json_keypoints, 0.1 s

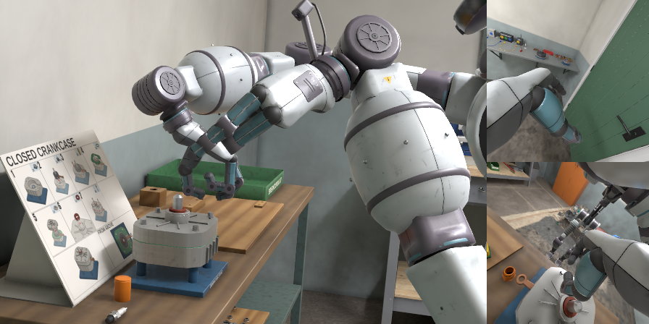R 674 32 1020, 0 0 -100, -98 -21 0, 9, tips 24 37 134, 26 79 136, 9 55 93. L 532 589 1232, 79 5 -61, 9 -100 4, 68, tips 21 2 153, 21 -118 155, 9 -54 93. Base. Camera 272 1553 1380, 21 -96 -17, -97 -23 7
{"right": {"points": [674.3, 32.0, 1140.0, 688.7, 35.4, 1020.0, 660.3, 29.3, 1019.9], "thumb": [24.2, 37.4, 133.5], "index": [26.5, 79.1, 135.8], "middle": [8.7, 54.5, 92.9]}, "left": {"points": [436.6, 583.7, 1304.7, 535.5, 545.4, 1233.5, 527.9, 633.1, 1230.2], "thumb": [21.2, 2.5, 153.4], "index": [21.1, -118.2, 154.5], "middle": [8.8, -53.9, 92.9]}, "base": [0.0, 0.0, 0.000]}

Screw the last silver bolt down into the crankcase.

{"right": {"points": [674.1, 31.1, 1128.0, 688.6, 34.5, 1008.0, 659.8, 28.3, 1007.9], "thumb": [24.2, 37.5, 133.5], "index": [26.4, 79.2, 135.8], "middle": [8.7, 54.7, 92.4]}, "left": {"points": [436.8, 583.7, 1304.5, 535.7, 545.5, 1233.3, 528.1, 632.9, 1230.0], "thumb": [21.2, 1.5, 153.4], "index": [21.2, -117.8, 154.2], "middle": [8.8, -53.9, 93.0]}}
